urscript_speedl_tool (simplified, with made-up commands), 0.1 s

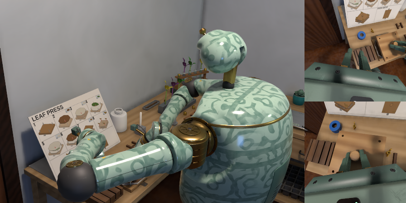R -70 850 1238, -61 78 13, 21 0 98, 27. L -224 736 1030, -27 80 54, 89 0 45, 22. Base. Camera 1759, 2 42 91, 100 -4 0

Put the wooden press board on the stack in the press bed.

right: speedl(in_tool([-0.012, 0.000, 0.016, 0.00, 0.00, 0.00]), a=5)
right: rq_move(255)
left: speedl(in_tool([0.000, 0.000, 0.000, 0.00, 0.00, 0.00]), a=5)
left: rq_move(204)
set_base([0.000, 0.000, 0.00])
